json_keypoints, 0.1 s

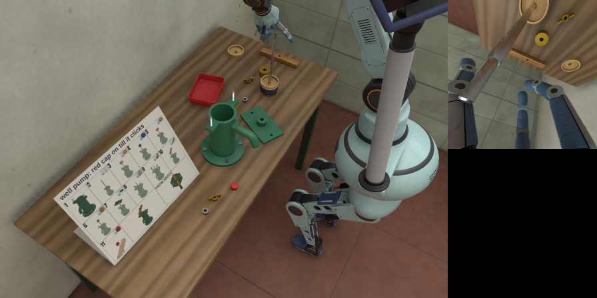R 444 -172 969, -7 -50 -87, 99 -14 1, 62, tips 0 -90 144, 10 6 147, -13 8 147. Base. Camera -79 982 1897, 32 -50 -80, -84 -54 0
{"arm": {"points": [451.6, -112.5, 1072.6, 402.9, -166.3, 968.5, 484.5, -178.1, 969.0], "thumb": [0.0, -90.0, 143.6], "index": [10.4, 6.0, 146.9], "middle": [-13.3, 8.2, 146.6]}, "base": [0.0, 0.0, 0.000]}

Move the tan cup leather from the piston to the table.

{"arm": {"points": [436.3, -83.2, 1071.6, 389.3, -138.3, 967.5, 470.7, -147.9, 968.1], "index": [10.0, 6.5, 147.1], "middle": [-13.2, 8.1, 146.6]}}
